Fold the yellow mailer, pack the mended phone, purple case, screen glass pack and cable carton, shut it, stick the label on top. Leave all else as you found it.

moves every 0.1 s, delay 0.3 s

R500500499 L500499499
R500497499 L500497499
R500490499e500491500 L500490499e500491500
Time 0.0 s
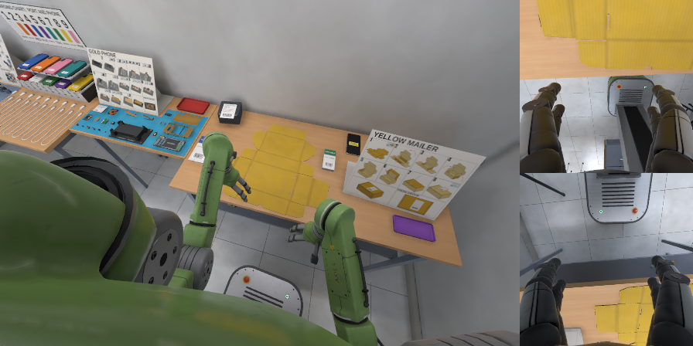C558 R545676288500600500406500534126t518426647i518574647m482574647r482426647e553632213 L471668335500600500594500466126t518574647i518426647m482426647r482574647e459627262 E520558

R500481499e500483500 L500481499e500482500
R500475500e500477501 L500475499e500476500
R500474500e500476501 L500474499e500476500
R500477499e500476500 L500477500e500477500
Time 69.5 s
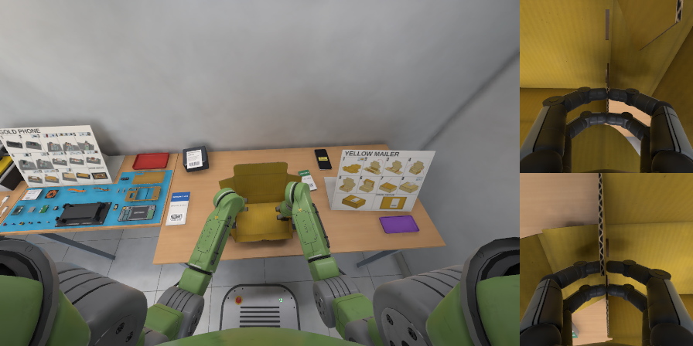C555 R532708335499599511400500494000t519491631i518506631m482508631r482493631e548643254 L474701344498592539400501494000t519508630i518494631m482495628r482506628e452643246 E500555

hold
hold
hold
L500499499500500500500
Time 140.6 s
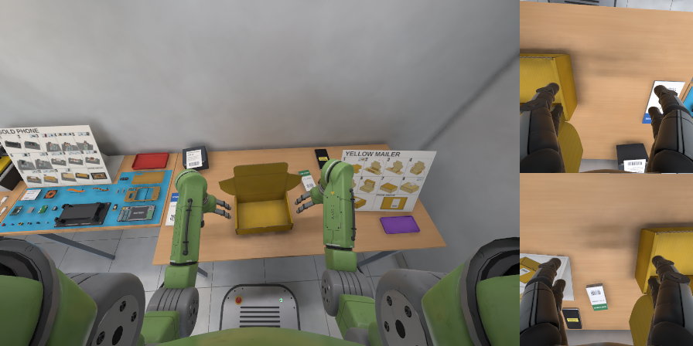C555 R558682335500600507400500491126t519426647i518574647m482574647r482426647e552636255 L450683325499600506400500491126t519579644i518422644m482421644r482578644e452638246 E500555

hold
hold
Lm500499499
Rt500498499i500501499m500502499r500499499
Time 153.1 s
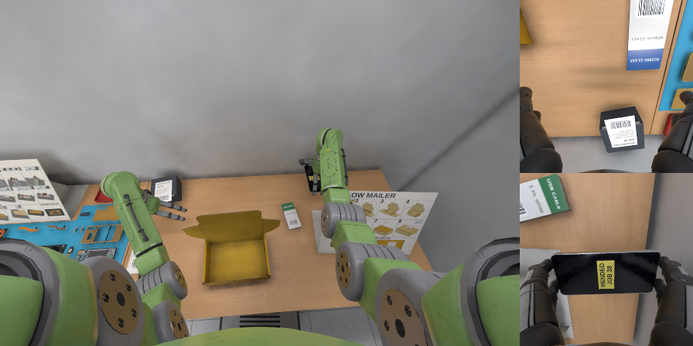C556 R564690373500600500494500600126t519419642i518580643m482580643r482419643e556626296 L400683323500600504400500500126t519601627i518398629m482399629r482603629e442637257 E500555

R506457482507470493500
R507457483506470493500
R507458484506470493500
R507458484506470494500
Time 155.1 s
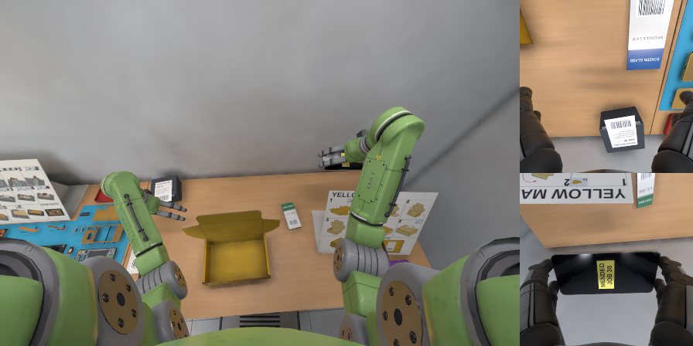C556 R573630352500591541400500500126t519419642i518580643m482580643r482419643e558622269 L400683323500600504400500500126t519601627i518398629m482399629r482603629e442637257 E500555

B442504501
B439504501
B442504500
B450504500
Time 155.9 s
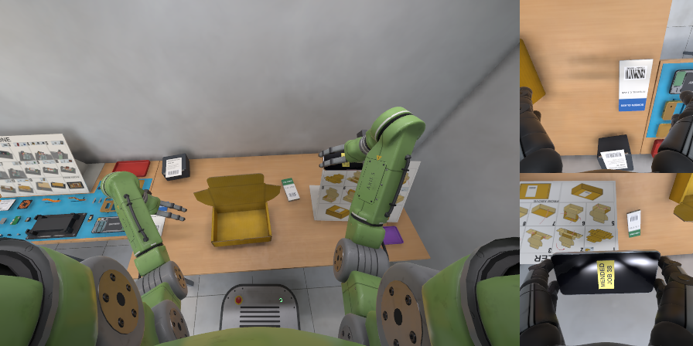C555 R573629353500591541400500500126t519419642i518580643m482580643r482419643e558622272 L400683325500600505400500500126t519601627i518398629m482399629r482603629e442637260 E500555

hold
hold
hold
hold
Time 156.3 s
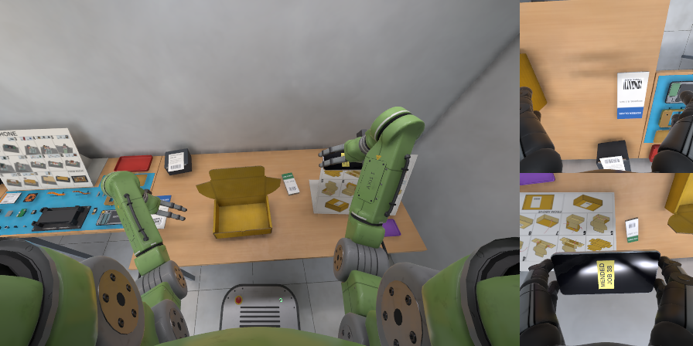C555 R573629353500591541400500500126t519419642i518580643m482580643r482419643e558622271 L400683324500600505400500500126t519601627i518398629m482399629r482603629e442637259 E500555

hold
hold
hold
hold
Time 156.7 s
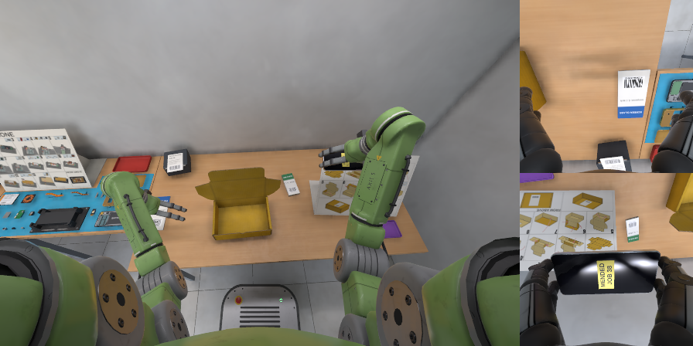C556 R573629351500591541400500500126t519419642i518580643m482580643r482419643e558622268 L400683323500600504400500500126t519601627i518398629m482399629r482603629e442637256 E500555

R483511496498499500500
R465521490496499500500
R454527487494499500500
R454526488494499500500
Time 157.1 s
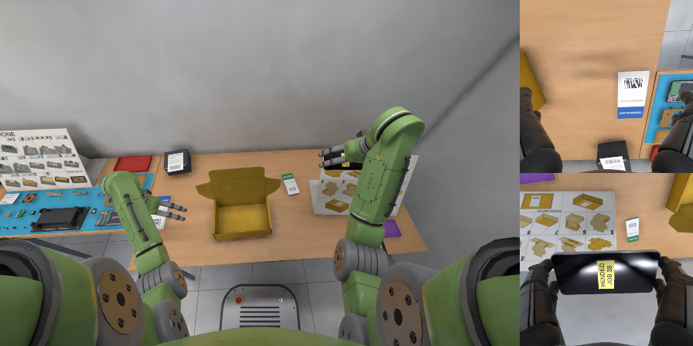C555 R573630352500591541400500500126t519419642i518580643m482580643r482419643e558622269 L400683323500600504400500500126t519601627i518398629m482399629r482603629e441637257 E500555

R455527489494498500500
R456527489494498500500
R457528490494498500500
R457527490494498501500
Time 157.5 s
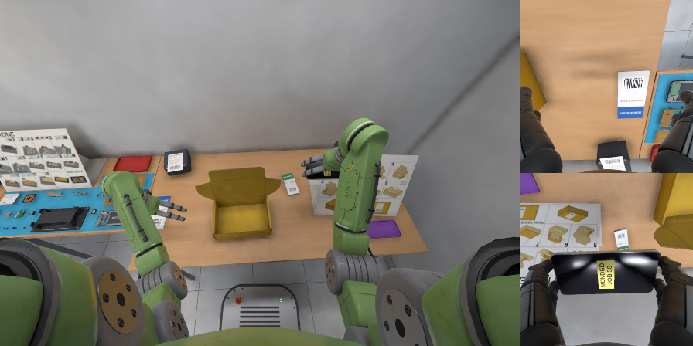C555 R557640348500594534400501499126t519419642i518580643m482580643r482419643e552626264 L400683323500600505400500500126t519601627i518398629m482399629r482603629e442637257 E500555

R457527489494499501500
R456526488494499500500
R456527489494498500500
R456527489494498501500
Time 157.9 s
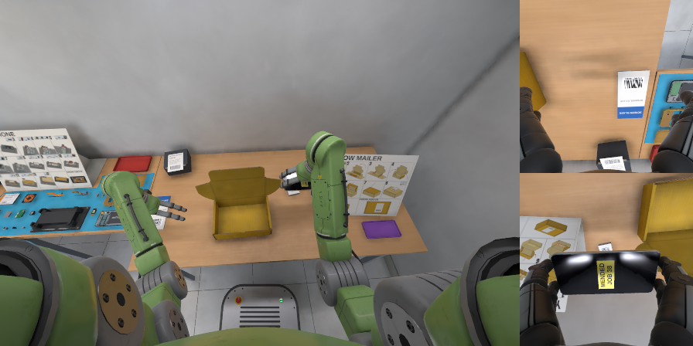C555 R539652344500597526400501496126t519419642i518580643m482580643r482419643e548630261 L400683323500600504400500500126t519601627i518398629m482399629r482603629e442637257 E500555

R456527489495498501500
R456527489495499501500
R456527490494498501500
R457526490494498501500
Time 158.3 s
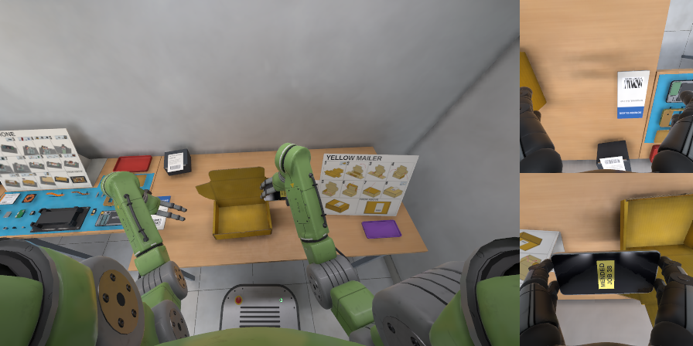C555 R520663339501598517400502494126t519419642i518580643m482580643r482419643e544633262 L401683323500600505400500500126t519601627i518398629m482399629r482603629e442637257 E500555

R457526489494498501500
R456527489495499501500
R456527489495499501500
R460524490495499501500
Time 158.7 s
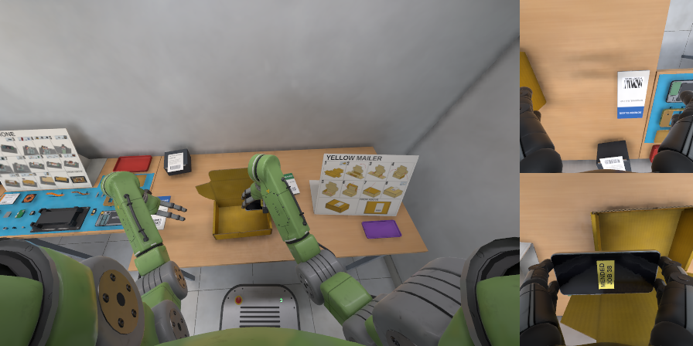C555 R502675335501600509400501492126t519419642i518580643m482580643r482419643e538635265 L401683323500600505400500500126t519601627i518398629m482399629r482603629e442637257 E500555

R474515494
hold
hold
R502498499500500501500
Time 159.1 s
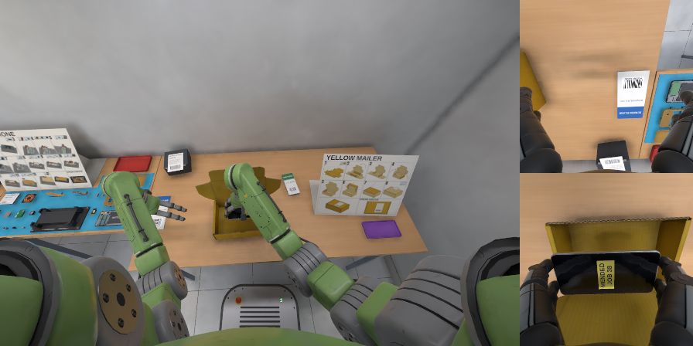C555 R484687330501600501400501491126t519419642i518580643m482580643r482419643e530635269 L401683323500600505400500500126t519601627i518398629m482399629r482603629e442637257 E500555

hold
R501501499
R501516500
R502532500
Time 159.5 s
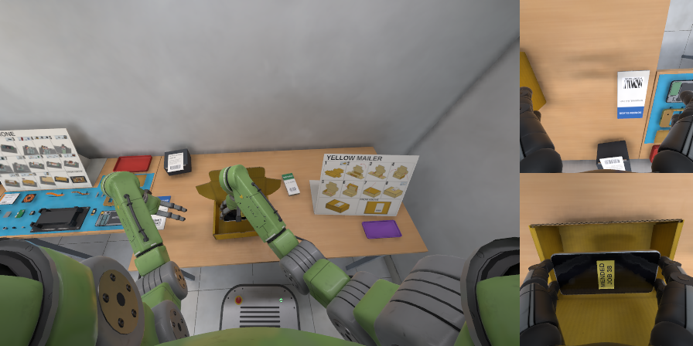C555 R482688330500600500400500491126t519419642i518580643m482580643r482419643e529635269 L401683323500600505400500500126t519601627i518398629m482399629r482603629e442637257 E500555

R502541499
R502540498500499501500
R502532498
R502523499501500501500
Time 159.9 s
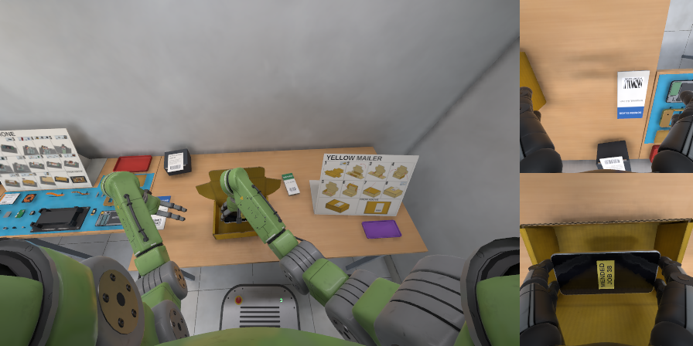C555 R482695330501600500400501490126t519419642i518580643m482580643r482419643e529636269 L401683323500600505400500500126t519601627i518398629m482399629r482603629e442637257 E500555

R501517499
R501515499t500510504i500482506m500482506r500519507
R500509499t500503502i500494503m500494503r500506503
Rt500499500i500501500m500501500r500499500
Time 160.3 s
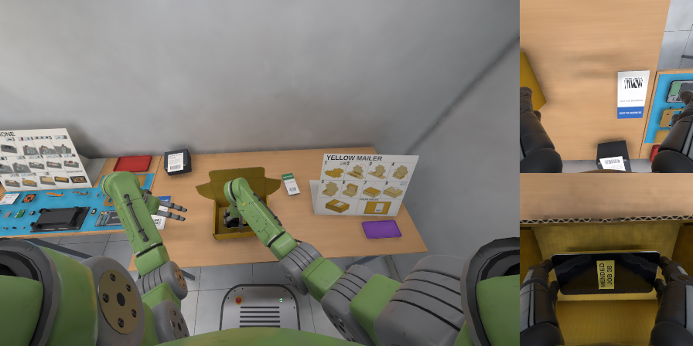C555 R482709330500600499401500490126t519419642i518580643m482580643r482419643e530638269 L401683323500600505400500500126t519601627i518398629m482399629r482603629e442637257 E500555

R501499499t500499499i500501499m500501499r500499499
Rt500499499i500502499m500502499r500499499
Rt500498498i500502498m500502498r500498498
Rt500495496i500506496m500506496r500494496
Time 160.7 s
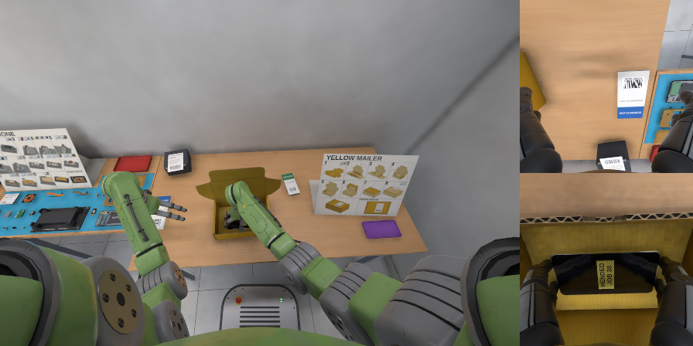C555 R482713330500600500400500490126t519418642i518581643m482581643r482417642e529639270 L401683323500600505400500500126t519601627i518398629m482399629r482603629e442637257 E500555

Rt500494495i500506495m500506495r500494495
Rt500496497
Rr500498498
hold
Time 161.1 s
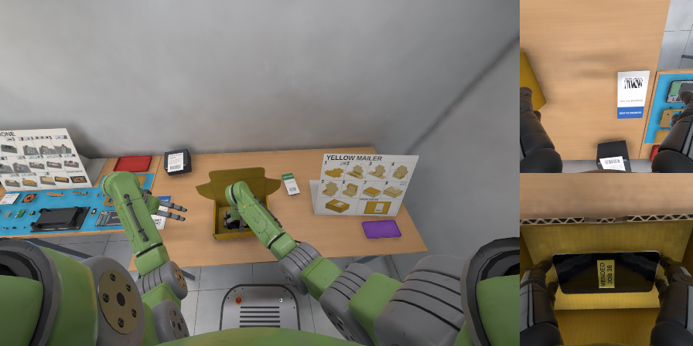C555 R482713330500600500400500490126t519415640i518584641m482584641r482415640e529639270 L401683323500600505400500500126t519601627i518398629m482399629r482603629e442637257 E500555

hold
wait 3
R501477499
R501455499
R502444500
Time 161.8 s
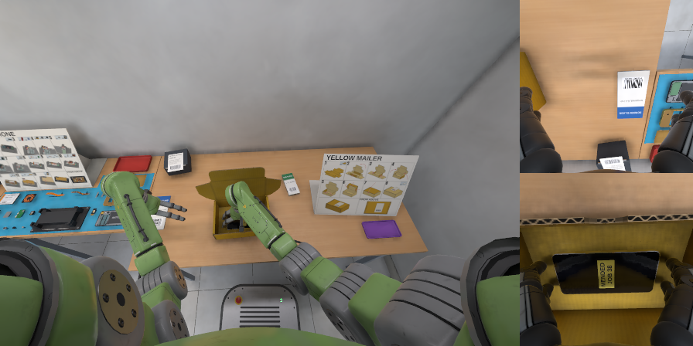C555 R482713330500600500400500490126t519411637i518589637m482589637r482411637e529639269 L401683323500600505400500500126t519601627i518398629m482399629r482603629e442637257 E500555

R506449499t500497498i500504498m500504498r500497498
R517461500t500493494i500509495m500508495r500492495
R529475501t500493494
R543488501i500505497m500505497
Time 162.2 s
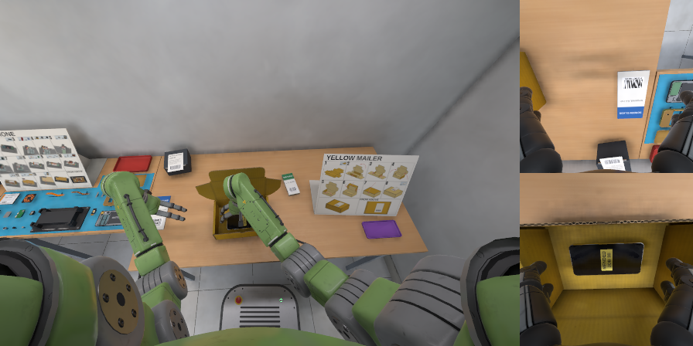C555 R483696330499600501401499490126t519411637i518589637m482589637r482411637e530638268 L401683323500600504400500500126t519601627i518398629m482399629r482603629e442637257 E500555

R551496501499501499500
R554501501
R554502501
R554501501
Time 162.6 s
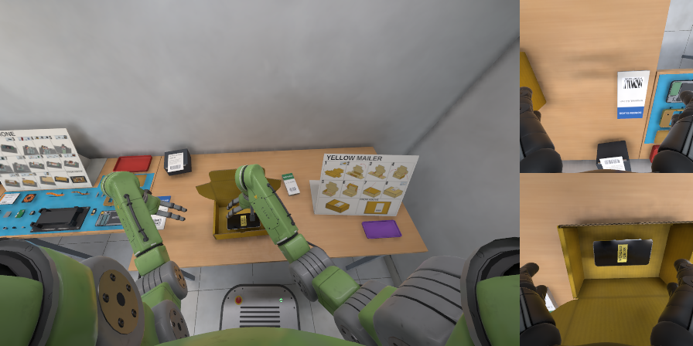C555 R496687330499600500400499490126t519404631i518597632m482596632r482404632e535637266 L401683323500600504400500500126t519601627i518398629m482399629r482603629e442637257 E500555

R555501501500501499500
R555501501
R555502501
R554502501500501499500
